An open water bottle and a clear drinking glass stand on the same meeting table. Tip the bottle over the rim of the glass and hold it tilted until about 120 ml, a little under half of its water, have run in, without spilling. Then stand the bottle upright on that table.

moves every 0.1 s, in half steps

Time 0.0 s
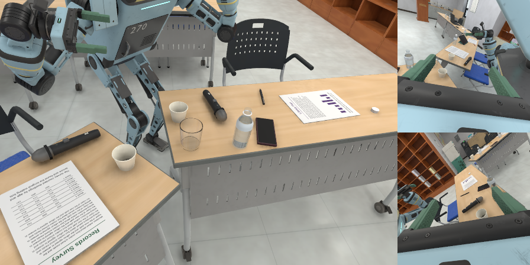C542 R445571426598513515510536407110e363626454 L512557534454512412411493545110e553624597

hold
R511504498499500501500
R532512493496498504500
R552520489493498507500
R569524484491498508500
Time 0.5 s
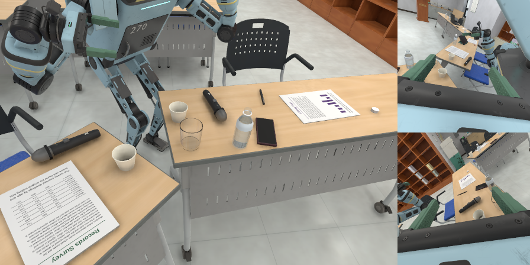C542 R453574424597517516510533406110e364624452 L512557534454512412411493545110e553624597

R582528483490498509500
R590534481490498509500
R592538480490498509500
R592540480488498511500e526456458
R593542481488498511500e538462458
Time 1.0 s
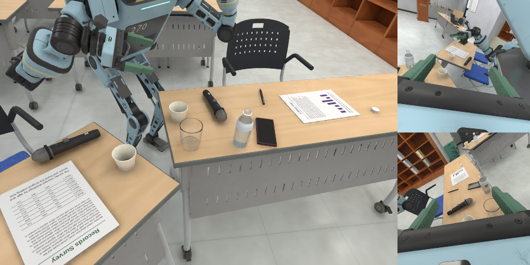C542 R478584419594529516510523403110e368612441 L512557534454512412411494545110e553624597

R593544481490498509500e550472460
R590546481490498509500e567492467
R589546482490498509500e581510473
R590550484488498511500e589518479
R590554484488498511500
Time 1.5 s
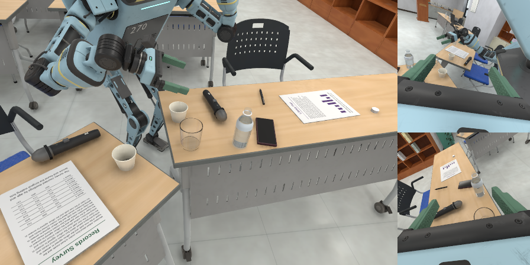C542 R503598415590540515511514402110e387611433 L512557534454512412411493545110e553624597

R587554484490498509500
R584558486488498511500
R584562489488498511500
R581566492488498511500
R574566496488498511500
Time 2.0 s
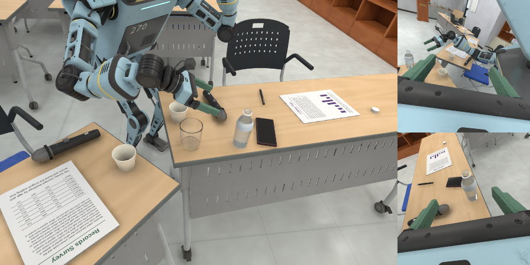C542 R525615412585550513513504401110e410615432 L512557534454512412411493545110e553624597

R564562496490500509500
R551554500493500507500
R535544501
R520526501
R508510500
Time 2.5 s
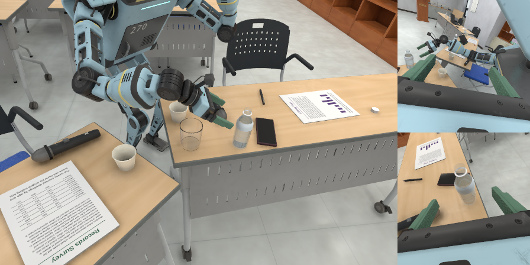C542 R536626412583554511513500401110e421617435 L512557534454512412411493545110e553624597

hold
hold
R501502501500500500489
R514516501
R530530500500500500488
R545538502
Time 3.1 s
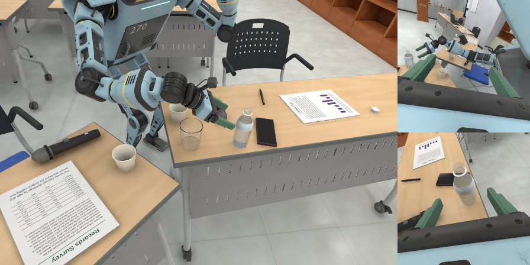C542 R539630412583554511513500401091e424618436 L512557534454512412411493545110e553624597

R552542504500500500492
R551540506
R547534504500502500493
R538526504
R531520505
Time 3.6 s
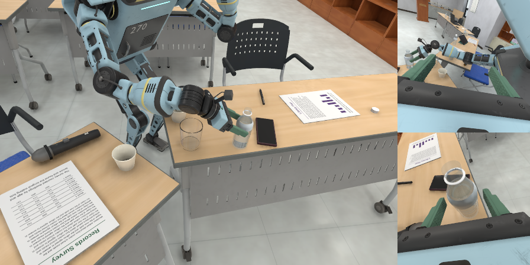C542 R552639413583555511513500401076e437619441 L512557534454512412411493545110e553624597

R521514503500500500500
R513510502
R506506500
R503502500500500500497
hold
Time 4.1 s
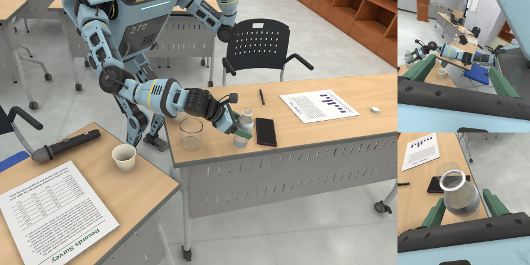C542 R555642414583555511513500401074e441618443 L512557534454512412411493545110e553624597

R500500500500500500479
hold
hold
hold
hold
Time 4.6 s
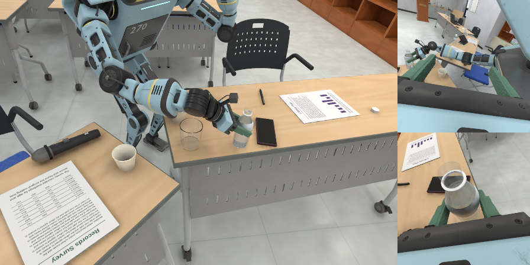C542 R555642414583554511513500401055e441618443 L512557534454512412411493545110e553624597

hold
R499484499500500500497
R496466498
R495444497
R489432494500498500500
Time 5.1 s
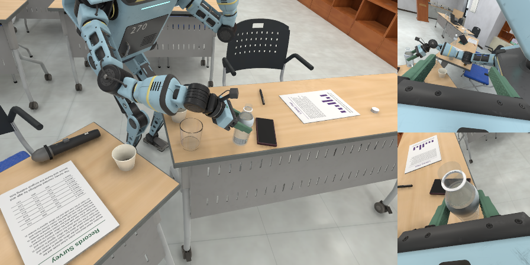C542 R555635413583555511513500401054e440616441 L512557534454512412411493545110e553624597

R477422486500494500500
R464420481499488499500
R451430472494482500500
R441444467489476499500
R442470466480474499500
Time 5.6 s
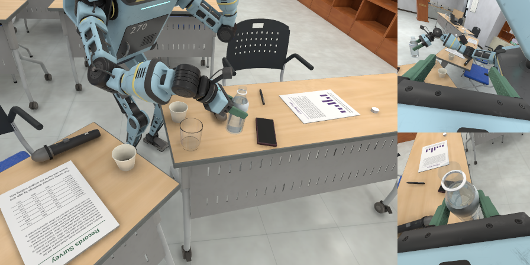C542 R544617407581555519526496404054e435607434 L512557534454512412411493545110e553624597

R448490469475476499500
R455502471472480496500
R460508474471482494500
R462516475469482495500
R462520475469484495500
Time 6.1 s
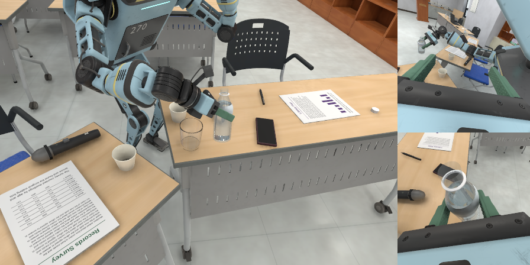C542 R531618399579558520544470415054e427606431 L512557534454512412411493545110e553624597

R465524475469486493500e470520500
R466528477468486491500
R469534477468488491500
R469536477469490490500
R474540480475492490500
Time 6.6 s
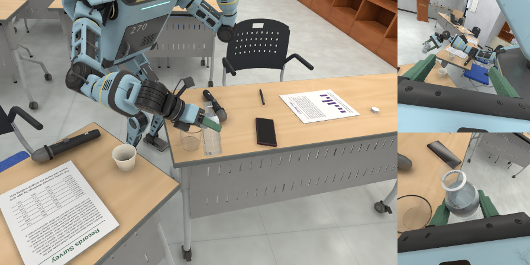C542 R522626393581557513550444434054e418612432 L512557534454512412411493545110e553624597

R478540482476494492500
R484536488481496493500
R486532491488498495500
R493518495493500498500
hold
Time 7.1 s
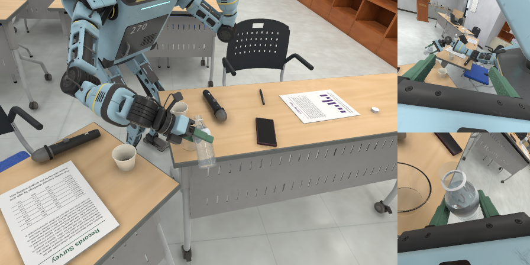C542 R518636389584554508549432445054e412617433 L512557534454512412411493545110e553624597

hold
hold
hold
R500508503490500495500
R501518504481500490500
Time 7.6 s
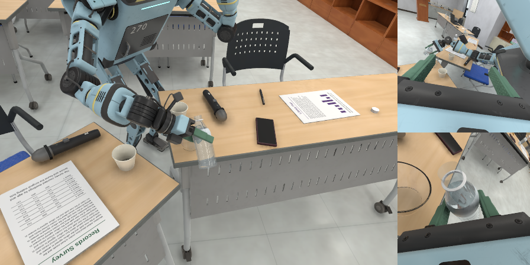C542 R518636389584553506548430448054e411618434 L512557534454512412411493545110e553624597

R498518504478500490500
R499510501475500490500
R500506500471500488500
R500502500470500487500
R500496497468502488500
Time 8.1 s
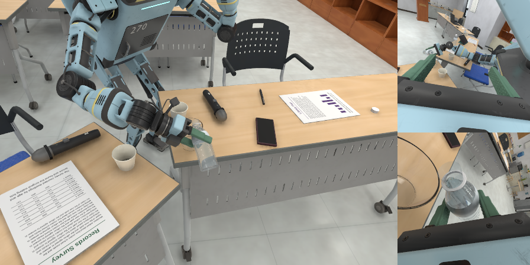C542 R518640390589544494540414467054e405624437 L512557534454512412411493545110e553624597

R500490494469502490500
R502488496472500490500
R500488497478500490500
R500490500482500492500
R501490499485500495500
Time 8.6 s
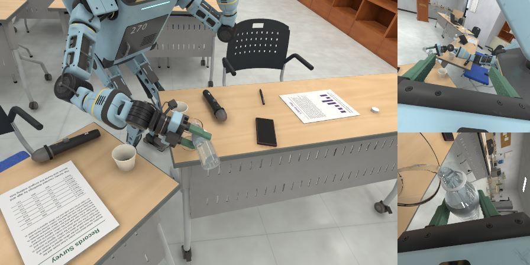C542 R519637389593533484532406489054e402627439 L512557534454512412411493545110e553624597

R500492500488500495500
R500492500490500495500
R500494500492500497500
R500494500492500497500
R500496500492500497500
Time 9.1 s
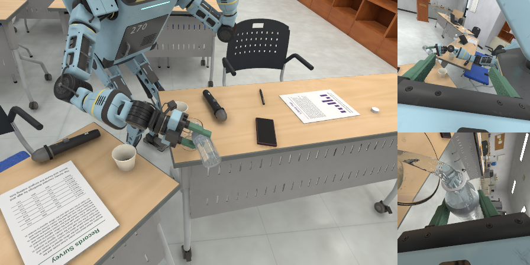C542 R519636389594528481528404498054e401628440 L512557534454512412411493545110e553624597

R500496500495500497500
R499496501495500497500
R499496501495500497500
R500496500496500498500
R500494500496500498500
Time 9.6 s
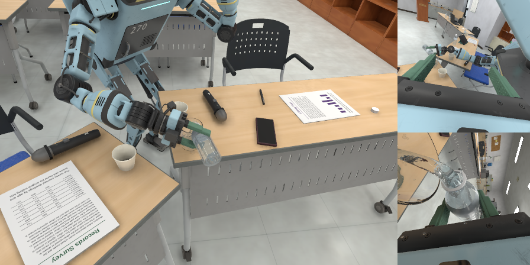C542 R519635389595525480526404503054e401628441 L512557534454512412411493545110e553624597

R500494500496500498500
R500496500496500498500
R500496500496500498500
hold
hold
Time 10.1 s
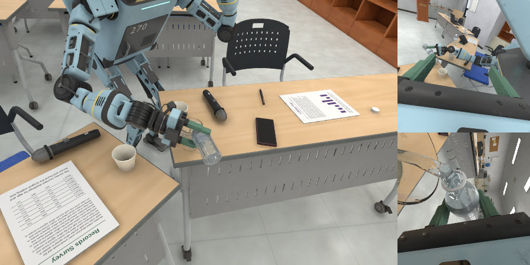C542 R519634389595523479525403506054e401629441 L512557534454512412411493545110e553624597

hold
hold
hold
hold
hold
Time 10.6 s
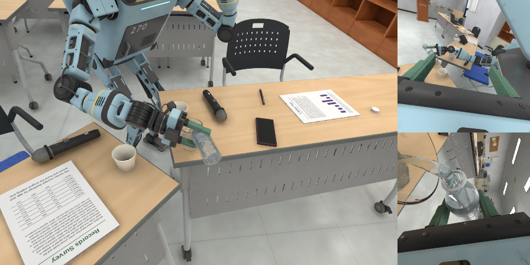C542 R519634389595524479525403506054e401629441 L512557534454512412411493545110e553624597

hold
R500506500508500503500
R500512500521500508500
R501516501528500510500
R500518503532500512500
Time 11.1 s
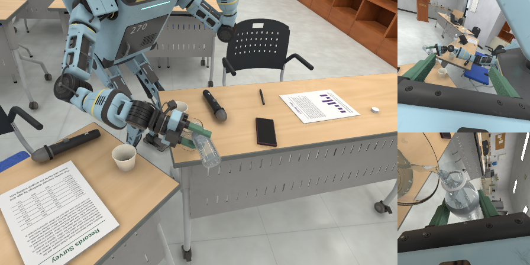C542 R519636389593531483530405493054e402627440 L512557534454512412411493545110e553624597

R498516504535500515500
R497512505535498515500
R498508504535498512500
R500502503535500512500
R500494503535500515500
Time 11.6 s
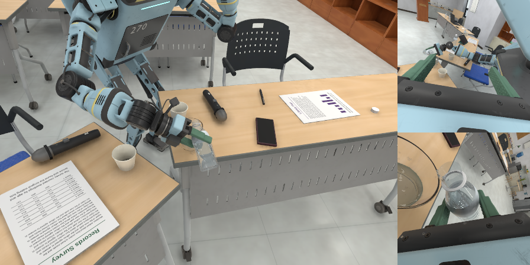C542 R518640390588547496542417463054e406622436 L512557534454512412411493545110e553624597

R501484501533500513500
R507468505535500512500
R515452511535502512500
R524442518535504512500
R528444523533508513500
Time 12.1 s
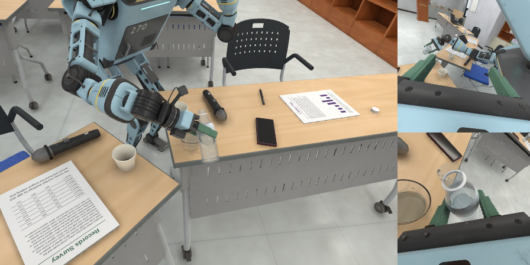C542 R521630392582556512550440437054e416614432 L512557534454512412411493545110e553624597

R533450524532512512500
R535458525532514509500
R535466525534514508500
R537472526534514508500
R538476525532516506500
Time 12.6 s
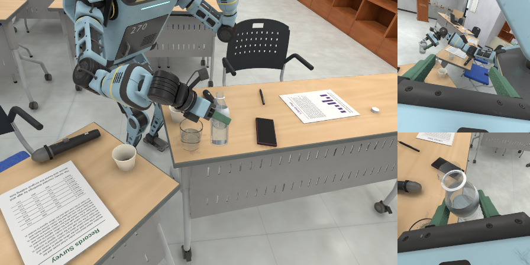C542 R531619399578559520545469416054e427607431 L512557534454512412411493545110e553624597

R540482526531518505500
R544488528532520503500e533504513
R548496530531524502500
R556514533525526501500
R562532536518528500500
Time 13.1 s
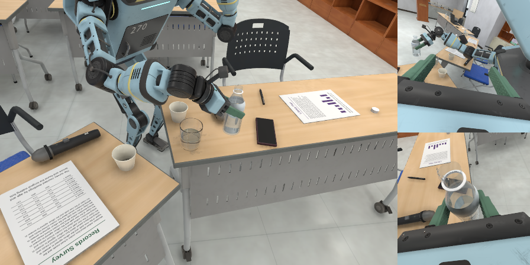C542 R544617407581555520526496404054e435608435 L512557534454512412411493545110e553624597

R556556533510524499500
R544570525503516500500
R527574516500508500500
R516562509
R507550505500502500500
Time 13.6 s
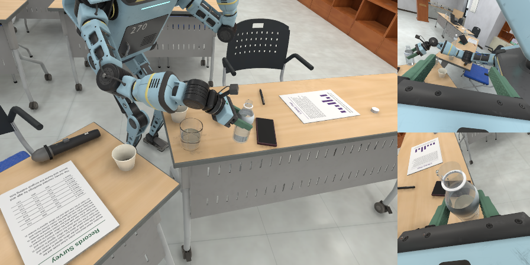C542 R555635413583554511513500401054e440616441 L512557534454512412411493545110e553624597

R504536504
R501526501
R500516500
R500508500
hold
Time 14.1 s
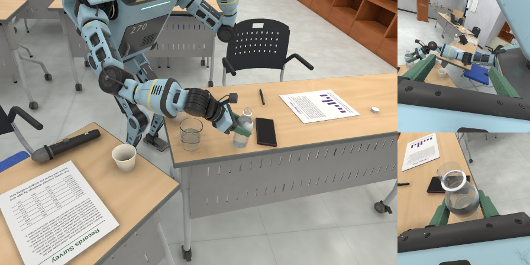C542 R555641414583554511513500401054e440618442 L512557534454512412411493545110e553624597

hold
R500502500500500500534
hold
hold
hold
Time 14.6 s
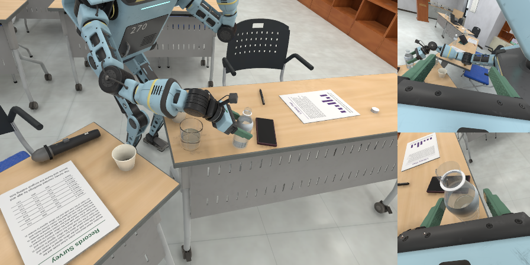C542 R555642414583554510513499401085e440619443 L512557534454512412411493545110e553624597

R500500500
hold
R489492499500500500511
R469478495
R449464492
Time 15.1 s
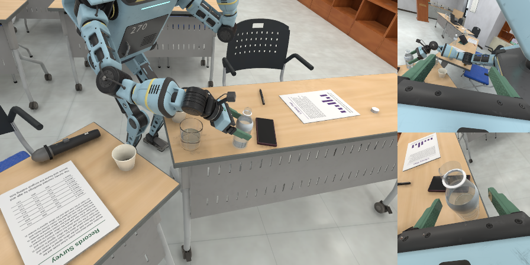C542 R552640413583554510513500401099e437619441 L512557534454512412411493545110e553624597

R437450492
R432442493
R437436492
R448438493e457486482
R461448495e472488487
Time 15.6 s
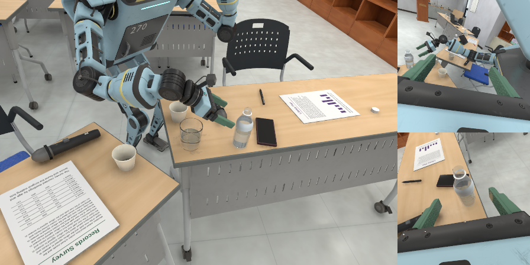C542 R536624411583554510512500401099e421617434 L512557535454512412411493545110e553624597

R475466499
R489484499500498500500
hold
hold
hold
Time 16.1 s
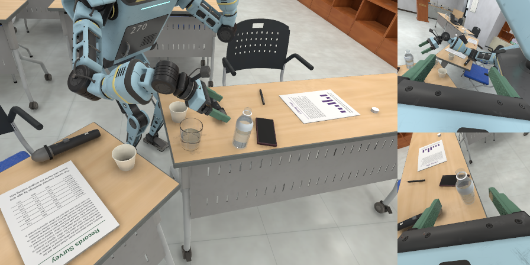C542 R532620411583554511513500401099e419615433 L512557534454512412411493545110e553624597

hold
hold
hold
hold
hold
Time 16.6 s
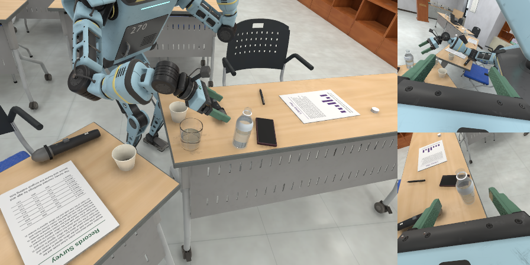C542 R532620411583554511513500401099e419615433 L512557534454512412411493545110e553624597

hold
hold
hold
hold
hold
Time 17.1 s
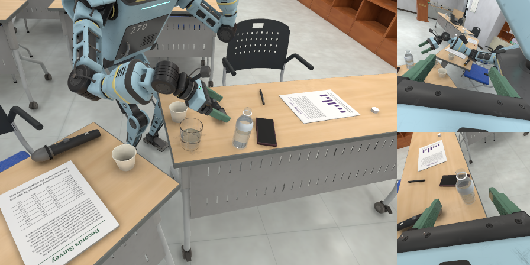C542 R532620411583554511513500401099e419615433 L512557534454512412411493545110e553624597

hold
hold
hold
hold
hold
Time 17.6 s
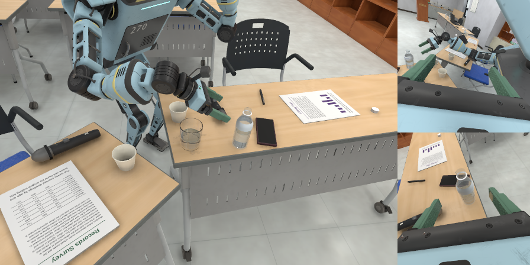C542 R532620411583554511513500401099e419615433 L512557534454512412411493545110e553624597

done
